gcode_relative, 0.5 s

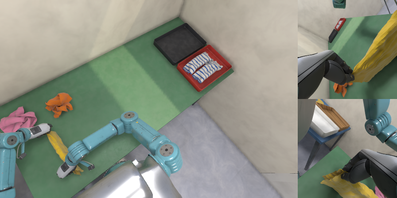R 297 137 953, 0 0 -100, 0 100 0, 0, tips 14 35 125, 21 49 125, 5 51 125. L 550 137 953, 19 0 -98, 0 100 0, 0, tips 15 -33 125, 21 -47 124, 5 -49 125. Base. Camera 123 -76 1939, 23 -34 -91, -62 -77 13

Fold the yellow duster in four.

T1 G91 G1 X2.3 Y0.2 Z7.9 A0.1 B-0.2 C0.4 S0.5
T2 G91 G1 X2.5 Y1.1 Z7.4 A0.0 B-0.8 C0.1 S0.0
